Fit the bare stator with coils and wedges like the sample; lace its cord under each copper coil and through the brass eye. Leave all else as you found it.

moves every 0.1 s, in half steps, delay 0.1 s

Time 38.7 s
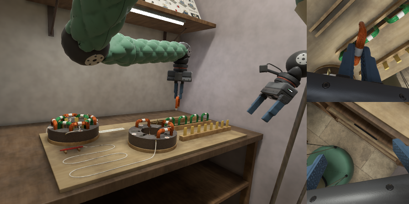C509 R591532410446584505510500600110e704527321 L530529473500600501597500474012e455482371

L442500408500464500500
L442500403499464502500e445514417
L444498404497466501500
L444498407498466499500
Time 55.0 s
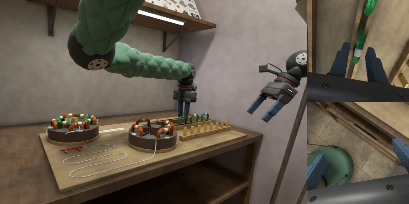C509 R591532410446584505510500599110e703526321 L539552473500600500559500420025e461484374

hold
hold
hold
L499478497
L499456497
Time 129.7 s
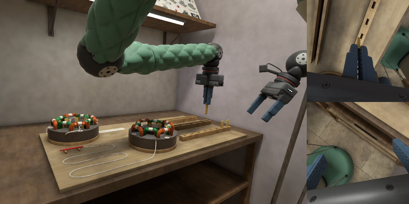C509 R591532410446584505510500600110e703527321 L558531456500600501568500427004e466489374

L396498454500486500500
L399500454500488500500
L401498453500488500500
L397496452500488500500
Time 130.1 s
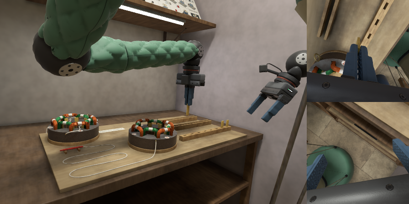C509 R591532410446584505510500599110e703526321 L536531446500600501575500434004e449489359

L397498452499488502500
L399500454499486502500
L398498455500486500500
L400498455500488500500
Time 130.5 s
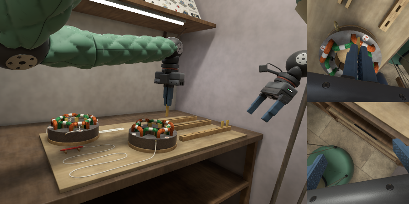C509 R591532410446584505510500599110e703526321 L513531436500600500581500442004e434486342

L408498457500490500500
L421500464500492500500
L443508474500494500500
L470518484e486490478
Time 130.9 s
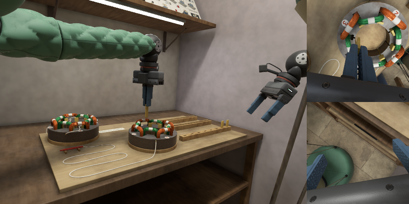C509 R590532410446584505510500599110e703526321 L494531427500600501585500448004e423482325

L486512493e494494494
hold
hold
hold
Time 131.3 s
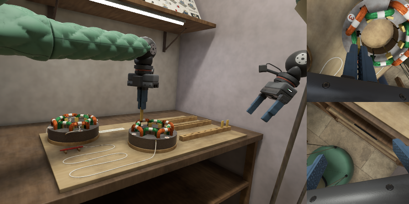C509 R590532410446584505510500599110e703526321 L491534426500600501586500448004e421480322

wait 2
L503498499
hold
L503498499
hold
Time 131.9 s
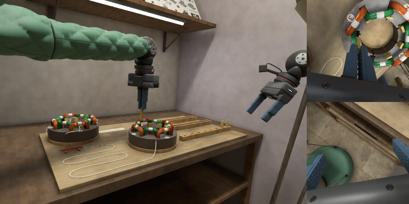C509 R590532410446584505510500599110e703526321 L492534426500600501586500448004e421481322

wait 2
L503504499
L503510499
L501518498
L501522498
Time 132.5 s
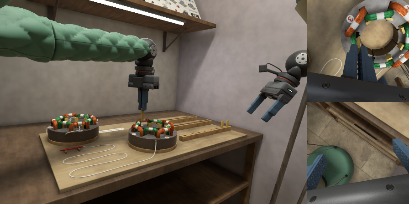C509 R590532410446584505510500599110e703526321 L492535427500600500586500448004e421481322

L501520498
L500518500
L503516499
L505514496
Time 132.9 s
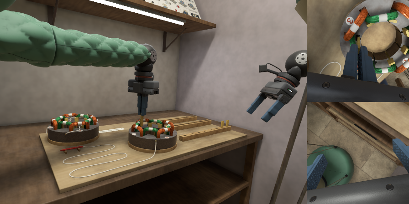C509 R590532410446584505510500599110e703526321 L492541427500600500586500448004e422483321

L502514497
L501516498
L501510498
L501504498500500500510
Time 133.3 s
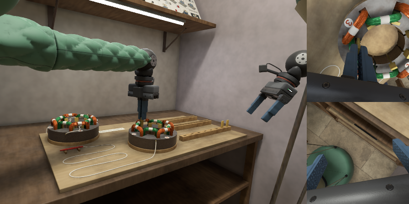C509 R590532410446584505510500599110e703526321 L492544427500600501586500448004e423484321

L501500498500500500509
hold
hold
hold
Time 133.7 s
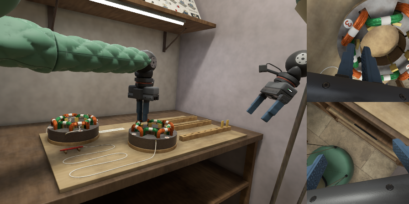C509 R590532410446584505510500599110e703526321 L492545426500600500586500448013e423485321

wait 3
L516484506500502500509
L534472513500504500500
L563478528500508500500
L588494538499510502500
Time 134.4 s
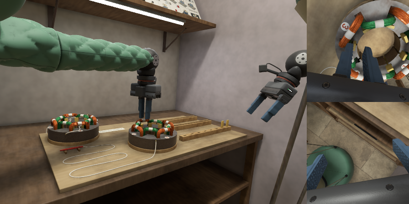C509 R590532410446584505510500599110e703526321 L495543428500600501585500447022e424485324

L597500541499512502500
L602498545500512500500
L602498545500512500500e562516583
L601500544500512500500e565512582
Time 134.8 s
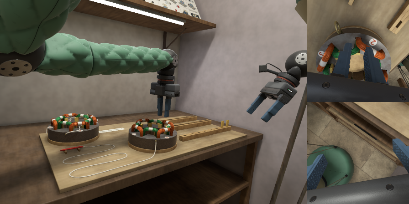C509 R590532410446584505510500599110e703526321 L515542438500600500580500440022e436490340

L601498544503512499500e570512579
L602498542501512498500e573512574
L599498543500512500500e576508573
L600500545500512500500e579504572
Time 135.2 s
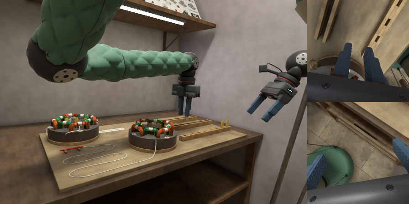C509 R591532410446584505510500599110e703526321 L538543448500600500574500433022e451493357

L598500544503510499500
L599498543503510499500
L599498543500512500500
L597498541500512500500
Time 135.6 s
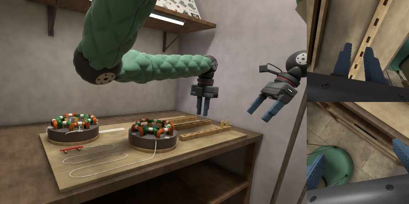C509 R591532410446584505510500599110e703527321 L560543458500600500568500427022e468493372

L591502540501512498500
L584508537501510498500
L564512526503508499500
L544514517503506499500
